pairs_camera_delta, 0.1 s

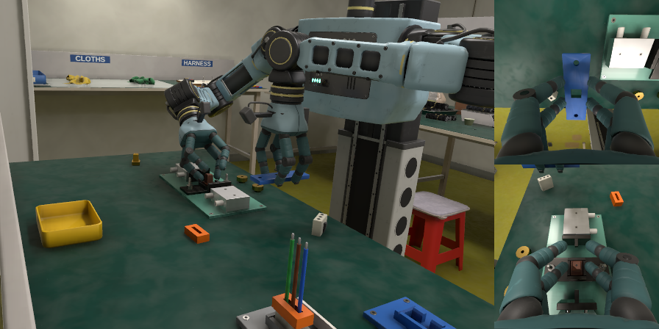R -81 12 934, 35 81 -47, -86 8 -50, 25, tips 19 -21 131, 19 21 131, -19 21 131, -19 -21 131. L 62 18 788, -6 96 27, -51 -26 82, 28, tips 18 21 131, 19 -23 131, -19 -23 131, -19 22 130. Base. Camera 319, 6 -96 -27

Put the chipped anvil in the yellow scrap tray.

R: position x=+0 y=+0 z=+0 grip=-8 thumb thumb_x=+0 thumb_y=+5 thumb_z=+0 index index_x=+0 index_y=-4 index_z=+0 middle middle_x=+0 middle_y=-5 middle_z=+0 ring ring_x=+0 ring_y=+5 ring_z=+0 | L: position x=+0 y=-1 z=+0 grip=-15 thumb thumb_x=+0 thumb_y=-16 thumb_z=-5 index index_x=+0 index_y=+25 index_z=-10 middle middle_x=+0 middle_y=+24 middle_z=-10 ring ring_x=+0 ring_y=-23 ring_z=-9 | base forward=+0 left=+0 turn_left=+0.0
